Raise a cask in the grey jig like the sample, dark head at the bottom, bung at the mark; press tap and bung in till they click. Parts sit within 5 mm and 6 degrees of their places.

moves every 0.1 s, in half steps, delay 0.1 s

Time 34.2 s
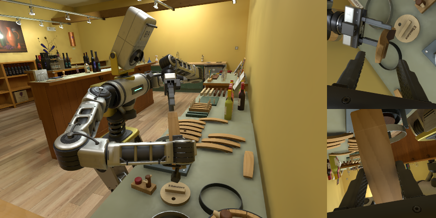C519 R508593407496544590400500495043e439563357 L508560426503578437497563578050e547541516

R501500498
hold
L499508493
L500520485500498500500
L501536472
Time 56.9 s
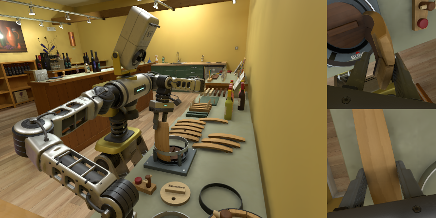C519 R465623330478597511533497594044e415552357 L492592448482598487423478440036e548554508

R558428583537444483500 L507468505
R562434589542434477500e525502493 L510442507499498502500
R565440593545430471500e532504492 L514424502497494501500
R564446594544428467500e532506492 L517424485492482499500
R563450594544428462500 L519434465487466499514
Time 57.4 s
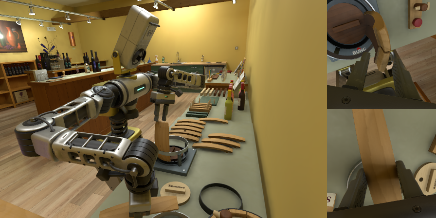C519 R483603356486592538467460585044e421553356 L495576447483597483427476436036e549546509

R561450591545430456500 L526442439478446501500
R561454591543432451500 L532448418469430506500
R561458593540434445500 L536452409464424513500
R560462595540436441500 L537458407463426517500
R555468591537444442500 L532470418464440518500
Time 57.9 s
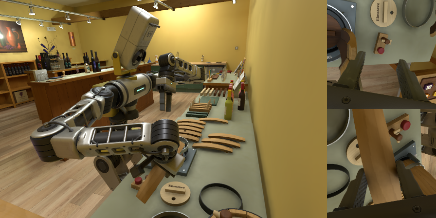C519 R498592378493578562413465534044e432557355 L503563429494589454471455416050e547540506

R549476584531452446500 L526482433470454515500
R536488569524466458500 L517494455480472511500
R522498551516480472500 L506502474489486506500
R510502528508490486500 L502504490
R504500510502496494500
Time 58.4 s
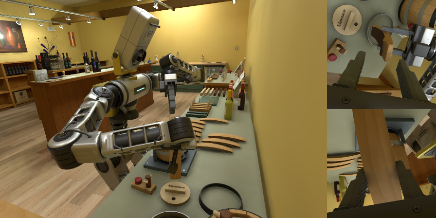C519 R508588397497564577400499496044e438562355 L507560415502578437503437422050e547542504

R501500503 L500500500500500500500
hold
hold
hold
L500510494
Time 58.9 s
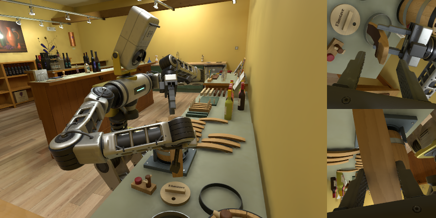C519 R508588398497564577400500496044e438562356 L508560415502578437503437422050e547542504

L500520485
L502536470
L501546461
L501544466
R500500500 L502532475
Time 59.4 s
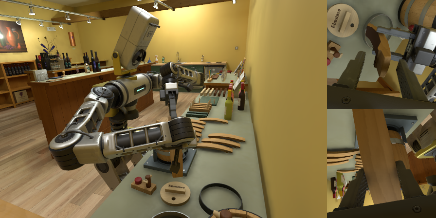C519 R508588398497564577400500496044e438562355 L508570408502578437503437422050e545547500

L501516487
L500506496501500498460
L499502497500500500460
L500500500500500500462
hold
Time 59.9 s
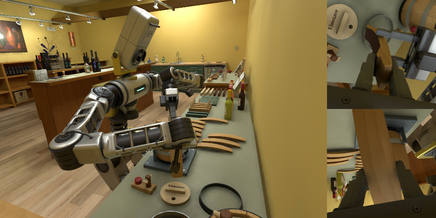C519 R508589398497564576400500496044e438562356 L508572406502578437502437422021e545548499

R500500500500500500526
R500500500e496492498 L500500500
hold
hold
R501498498
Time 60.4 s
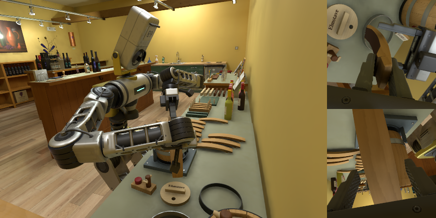C519 R508589398497564576400500496070e438561355 L508572406503578438503437422021e545548499

R500490489 L499498502502500501500
R501480477 L501496509504500502500
R502470464 L503490529514498502500
R502466460 L505486554528494501500e502458510
R501476472 L506484583544490503500e502448512
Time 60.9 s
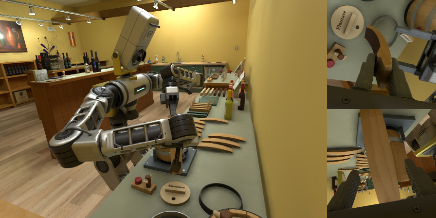C519 R508583391497564577400500496070e439559355 L508570412503585447505447415021e545543500

R500490489 L507484601552490505500
R499498497 L506488598544492503500
L506496583529494504500
L503500554514496502500
L502500527506498500500
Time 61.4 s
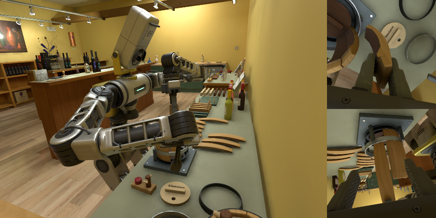C519 R508581389497564576400500496070e440559355 L510568434503597477512477404021e546537505

L500500511
hold
hold
hold
L500502504
L501506513
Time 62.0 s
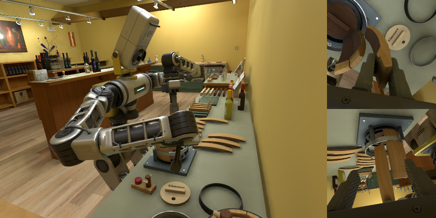C519 R508581389497564576400500496070e440559355 L510568436503597478512478403021e547537506

L501518518502500501500
L499532517
L497546512
L496552509
L495552507
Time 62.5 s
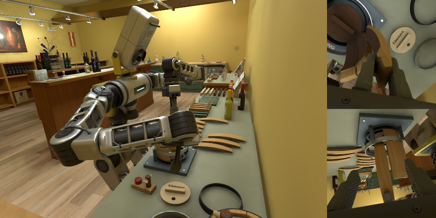C519 R508581389497564576400500496070e440559355 L510578440503598479512479403021e549542509

L494548504
L494542504
L497536503
L497530503
L498524504
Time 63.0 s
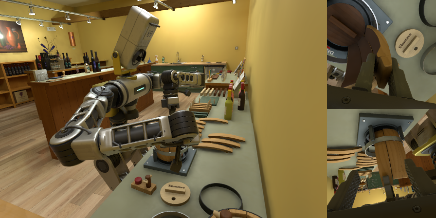C519 R508581389497564576400500496070e440559355 L509589441503598479512479403021e549549510

L499516502498498499500
L499510502
L500506500
L500502500500500500515
hold
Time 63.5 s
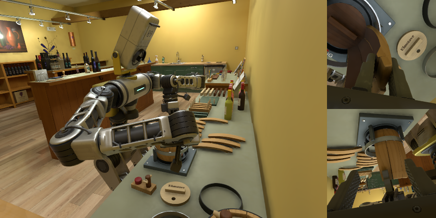C519 R508581389497564576400500496070e440559355 L509591441503598478513478403027e549550510

hold
hold
L500498500
L499484502
L499466508
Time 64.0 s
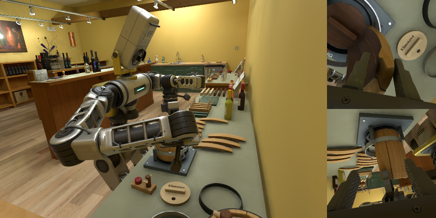C519 R508581389497564576400500496070e440559355 L508589442503598478513478403036e549550511

L498444514500502500500
L501430524502504501500
L508452547506508502500
L519490569509514504500
L526528593511520505500
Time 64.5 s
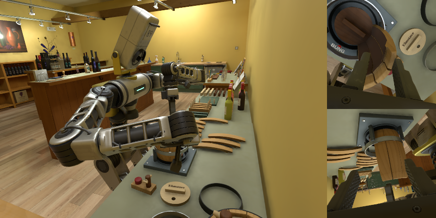C519 R508581389497564577400500496070e440559355 L510579452501598481507481402036e551545518

L531552611513526505500
L534566621514528508500e498546629
L535572623516528509518
L534578621516528509500
L535582619513528510500
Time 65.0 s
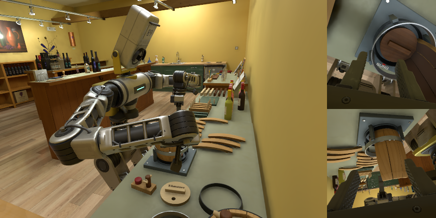C519 R508581389497564576400500496070e439558355 L519596483490599495483493402054e549557552

L534582616513528510500
L531582613511526509500
L528576594510522508500
L522564572508516508500
L513548547505512504500
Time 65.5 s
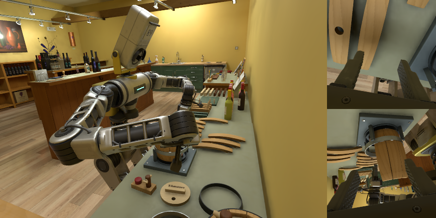C519 R508581389497564576400500496070e439558355 L527618511481598507462500407054e534561579

L507530525
L503514508502502501500
L502504501
hold
hold
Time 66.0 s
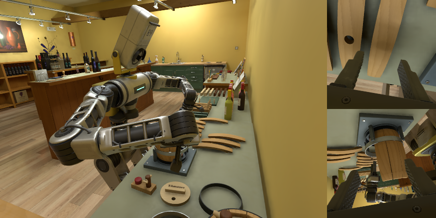C519 R508581389497564576400500496070e439558355 L528621513480598509461500408054e532562580

R501486503 L497510501
R500468504499502502500 L496524500
R502442510498506504500 L492544503
R504418521496512509500 L489558506
R509404545494526519500 L489556506
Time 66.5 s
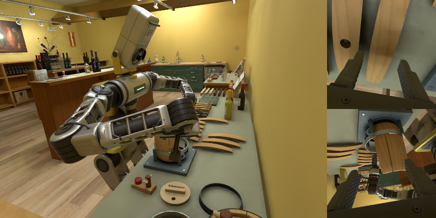C519 R509570392498565576400496501070e441555355 L526630514480598509461500408054e531565581

R514404569492540529500 L490548504
R519420588491554537500 L493534501
R521442600492562540500e528462501 L496522500
R522464607496568542500e530460506 L499510502
R521478609497570542500 L499504502500498500460
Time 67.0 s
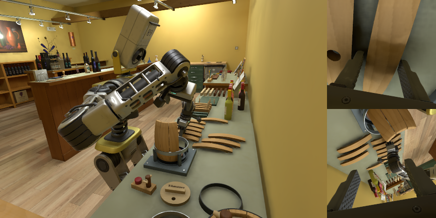C519 R514551415512573568419467549070e449546355 L525638515481598508461500408054e531568580

R523490610500572541500 L500500500500498500460
R526498609503574538500 L502498501500500500460
R525506610507574535500 L500498500500500500490
R525512610509576534480 L500498500500500500490
R525516610513576531500e565442541 L500500500500500500490
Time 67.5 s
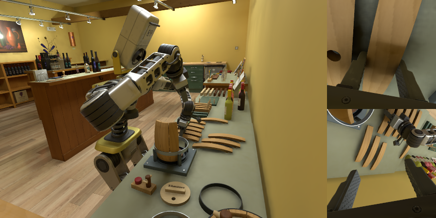C519 R521551448529578555490445583050e465535361 L525638515480598508461500408044e531568580

R526520609514576528500 L500498500
R527526607517574527500 L500484500
R527530605520570524500 L500468500
R525530591518560519500 L503450499
R520526571516548513500 L506436496497498501500
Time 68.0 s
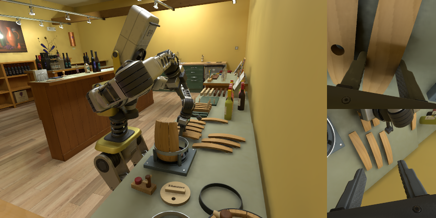C519 R527557473542579545545439565050e484520379 L525632515481598508461500408044e531566581

R515520547512532507500 L514424488493490506500
R513516527507518503500 L524418484487476514500
R506508511504508502500 L533414473479458530500
L539414464472442545500
L541418459471434557500
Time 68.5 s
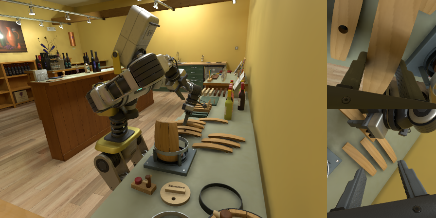C519 R529560480546578542557437552050e489517386 L533608508458588480500478402044e529559585

L540424456474434567500e499492502
L538430457479440576500
L536434456484446580500
L527444457489458578500
L519452460490468570500
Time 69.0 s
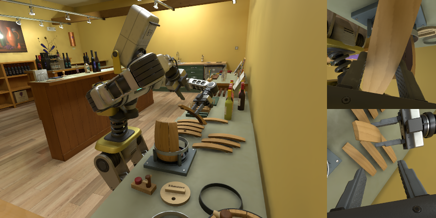C519 R529560480546578543557437552050e489517386 L542592498432546443557485419044e531561582

L506468466493480552500
L495484472497490533500
L493494482497496516500
hold
hold
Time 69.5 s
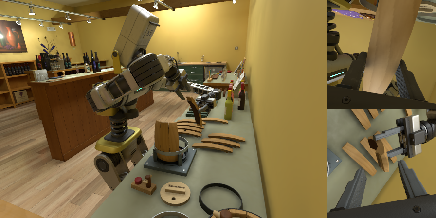C519 R529560480546578543557437552050e489517386 L542587491428524435567500426044e533565579

L500500500500500500500
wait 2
R507508505
R515520511
R525536519500498500500
R529546525499498497500e526516526
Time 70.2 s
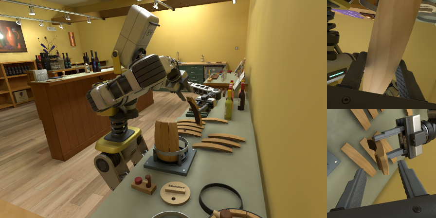C519 R532565482546578543557437553050e492519388 L542587491428524435567500426044e533565579

R525542523e522514525
R519532517e518514519
R511518509e511510511
R505506504500500500460e505504504
R501502503500500500460e502500501
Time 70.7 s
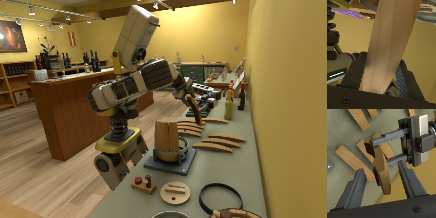C519 R537572486547577542556437553044e496522393 L542587491428524435567500426044e533565579

R500500500502500501460
R500502500500500500479
R500500500500500500500 L500500500500500500526
hold
hold
